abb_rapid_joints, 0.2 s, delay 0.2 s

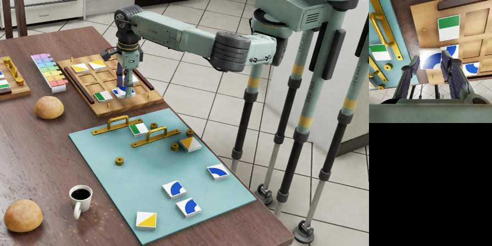R joints -32 110 91 112 72 82 -66, 636 -194 79, 0 0 -100, -22 -97 0, 49. Torso joints 572. Base. Camera 1369 1023 986, -51 -63 -59, -82 57 11
MoveAbsJ [-32.0,109.9,90.7,111.8,71.7,82.3,-65.5], vmax, fine, tool0;
g_MoveTo 49.1;
Set_torso [572.3];
Set_base [0.0,0.0,0.0];

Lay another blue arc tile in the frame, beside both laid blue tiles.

MoveAbsJ [-17.0,109.3,94.1,104.8,72.3,81.3,-81.2], vmax, fine, tool0;
g_MoveTo 43.4;
Set_base [-0.2,0.1,0.0];
